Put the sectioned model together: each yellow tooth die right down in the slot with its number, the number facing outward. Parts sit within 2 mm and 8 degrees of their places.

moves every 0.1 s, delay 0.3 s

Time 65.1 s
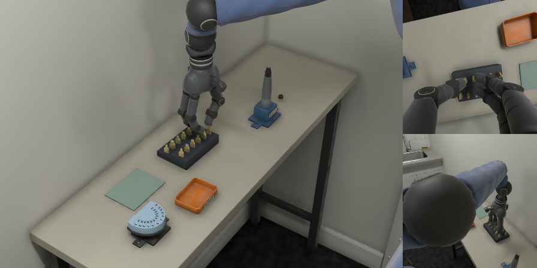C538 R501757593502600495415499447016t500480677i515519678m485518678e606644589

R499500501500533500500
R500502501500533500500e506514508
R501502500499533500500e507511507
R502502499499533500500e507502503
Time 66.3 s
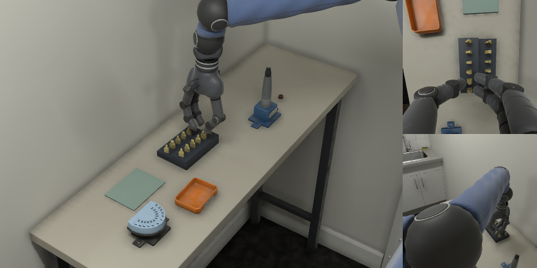C538 R501762595494600496431499572016t500480677i515519678m485518678e612651594

hold
R500504498
R500509498499500500500
R500510498
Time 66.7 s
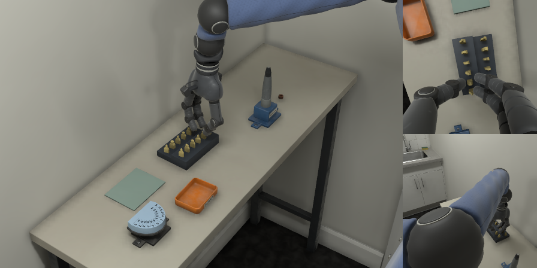C538 R501762595494600496436499577016t500480677i515519678m485518678e613652594

R500507499
R500504498
R500503498
hold
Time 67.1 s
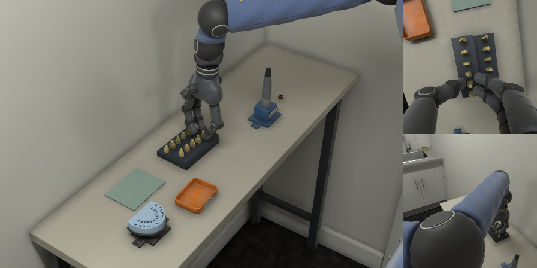C538 R501766595494600495436500577016t500480677i515519678m485518678e612654595

R500500499
Rt500504500i500496500m500496500
Rt500502499i500498499m500498499
Rt500504499i500497499m500496499
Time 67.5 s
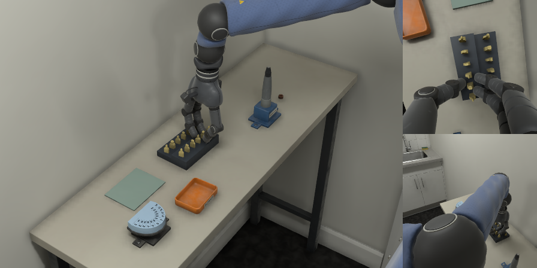C538 R501768595494600495436500577016t500480677i515519678m485518678e612655596

Rt500502499m500498499
Rm500497499
hold
hold
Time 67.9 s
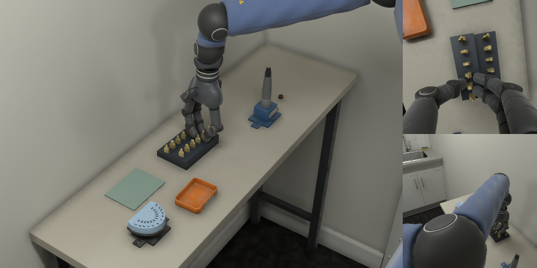C538 R501768595494600495436500577011t500483676i515516677m485516678e612655596

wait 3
R500496499
R500495499
R500495498
R500496498
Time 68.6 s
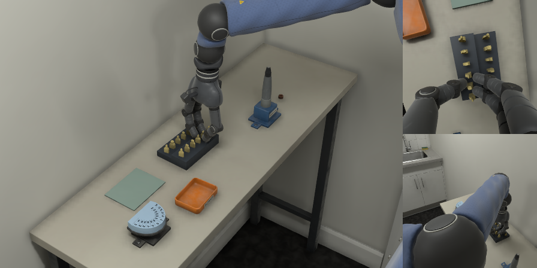C538 R501768595494600495436500577010t500483676i515515677m485516678e612655596

hold
hold
hold
R500496499t500502499
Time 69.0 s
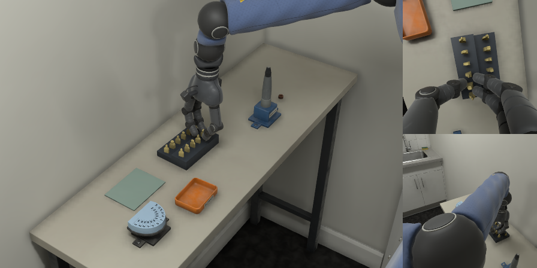C538 R501766595494600495436500577010t500483676i515515677m485516678e613655596

R500492499
R500485498
R499478497500498500500e498488495
R496470490500491500500e495482491
R492466480500483500500i500499500e490480488
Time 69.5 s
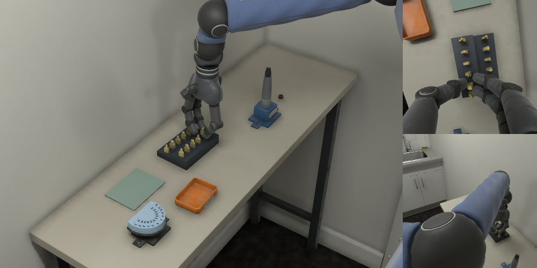C538 R501763595494600495436500577010t500483676i515515677m485516678e613653595

R487473466499477499500e482482486
R482482455499474499500e475485484
R479491450499472500500t500502500e471489484
R479495449499472500500e469492483
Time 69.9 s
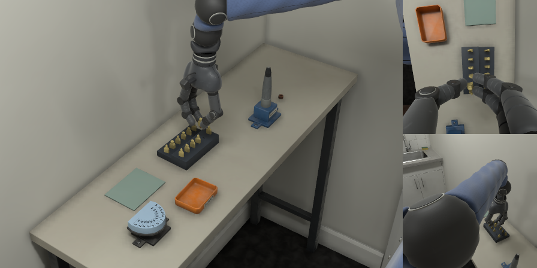C538 R497751587495600493420500561010t500483676i515515677m485516678e609644590

R480497449499472499500e467492481
R480499448499472499500t500503499m500496499e466493479
R479499448499473500500e465493477
R479499449498473499500e465494475
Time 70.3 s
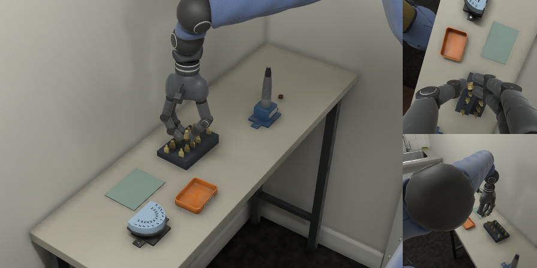C538 R488749565499600491402501522010t500483676i515514677m485516678e596639582

R479498449498472499500i500499500e463493472
R479499448499472499500e463492469
R480499448500472500500e463493467
R480500448499473500500e464493464
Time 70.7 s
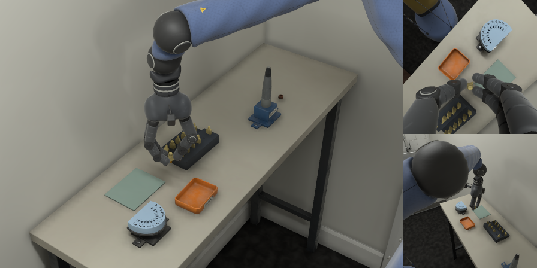C538 R479749543505599489402503480009t500484676i515514677m485516678e580634570

R480502451499474499500e465495463
R481504454500475499500e466497463
R485508462500479499500e471500468
R489511471500483500500
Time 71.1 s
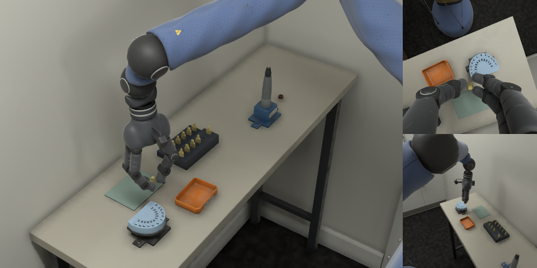C538 R470749522510599492419503442009t500484676i515513677m485516678e565630554

R494514484500490500500
R499513494499496500500
R501508499
R501502500500500501500
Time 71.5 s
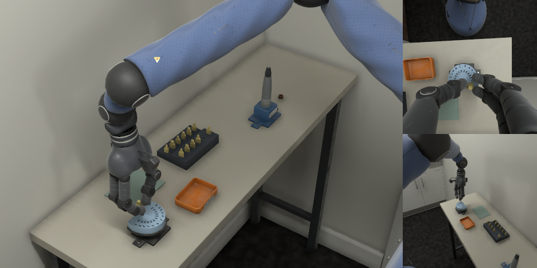C538 R464754509513599495436505423009t500484676i515513677m485516678e555630544

hold
R500498498
hold
R499502500
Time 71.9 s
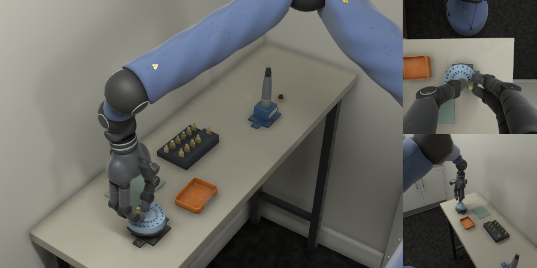C538 R464757509513599494437504422009t500484676i515513677m485516678e554632545

R499506501
hold
hold
hold
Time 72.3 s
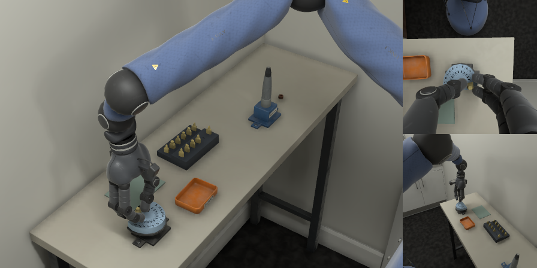C538 R464758510513599494437504423009t500484676i515513677m485516678e554633545

hold
hold
R500500499500499499500
R500501500500497498500
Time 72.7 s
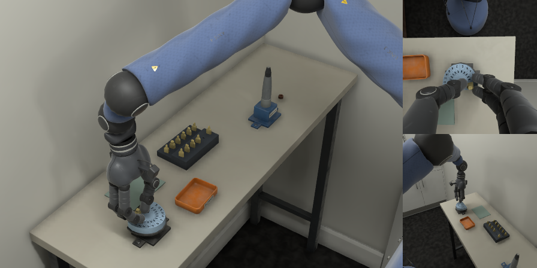C538 R464758510513599494437504423009t500484676i515513677m485516678e554633545

R500501499
R500501499500499499500
R500501499
R500501499
R500501499
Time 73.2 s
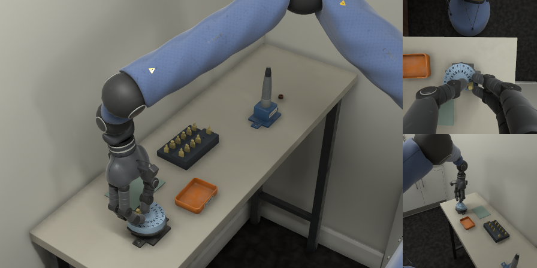C538 R464759510515599495439505421009t500484676i515513677m485516678e552633543

R500501499
hold
hold
R501499499
